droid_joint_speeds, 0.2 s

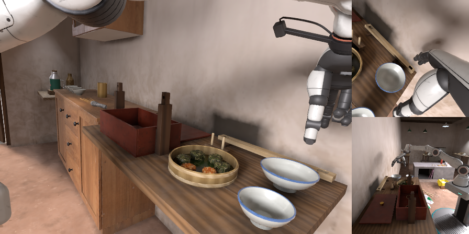R joints 56 56 34 6 79 -77, 599 -598 198, -1 0 -100, 99 -12 -1, 136, tips 26 -6 177, 33 177 162, 5 181 171, -12 37 120, -27 47 135. Torso joints 468. Base. Camera 34 -535 307, 85 47 -22, 50 -86 8

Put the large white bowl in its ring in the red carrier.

[-0.02, 0.27, -0.49, -0.13, 0.22, 0.04, 0.00, 0.000, 0.000, 0.000, 0.000, 0.000, 0.000, 0.000, 0.000, 0.000, 0.000, 0.001, -0.012, 0.003, -0.005, -0.009, 0.000, 0.000, 0.000, 0.00]
